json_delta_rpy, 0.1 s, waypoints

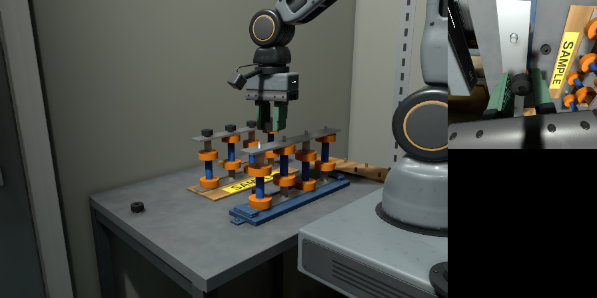R 345 78 1043, 1 1 -100, 97 23 1, 26. Base. Camera -170 634 1182, 75 -62 -25, -64 -77 -3

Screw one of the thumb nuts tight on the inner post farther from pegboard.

{"arm": {"position": {"x": -14.5, "y": -13.1, "z": -3.1}, "rotation": {"roll": -0.6, "pitch": 0.2, "yaw": -0.9}, "grip": 0.00}, "base": {"forward": 0.1, "left": 0.0, "turn_left": 0.0}}
